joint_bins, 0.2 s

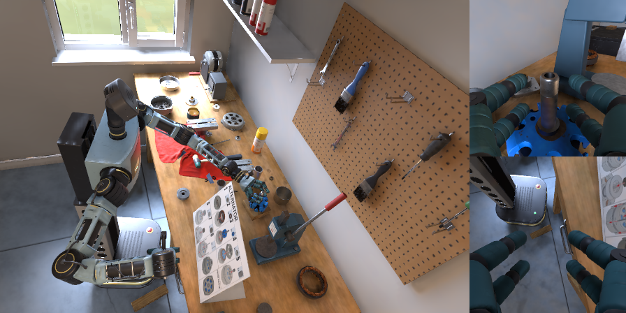R joints 121 112 -102 113 118 -110 7, 284 -414 187, -6 50 -86, 99 11 0, 42, tips 19 -29 131, 19 29 131, -19 29 131, -19 -29 131. L joints 59 8 -64 53 -120 4 -97, 730 -68 124, 76 -64 -12, -64 -77 0, 42, tips 19 29 131, 19 -29 131, -19 -29 131, -19 29 131. Torso joints 730. Base. Camera 328 -887 1281, 17 67 -72, 98 -5 19

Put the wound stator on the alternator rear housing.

128 128 128 128 128 128 128 97 128 128 128 128 128 128 128 128 128 128 128 128 119 129 141 136 117 135 126 96 128 128 128 128 128 128 128 128 128 128 128 128 128 128 128 128
